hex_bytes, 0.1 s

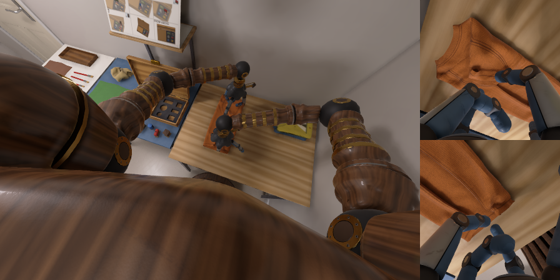R 70 857 300, 1 100 -1, -34 0 -94, 7, tips 0 -12 177, 140 0 161, 0 15 179, 26 0 113. L 165 829 600, 0 100 -1, 86 0 -51, 36, tips 0 26 177, -26 0 114, 0 -29 178, -140 0 160. Base. Head 18 69. Camera 932, 0 93 36, 100 0 0

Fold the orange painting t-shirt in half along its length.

8288057E5800800800F6680080080080080080080080080080080080081F81C8247FF7FD8CAD09800800800800800800800800800800800800800800800800800
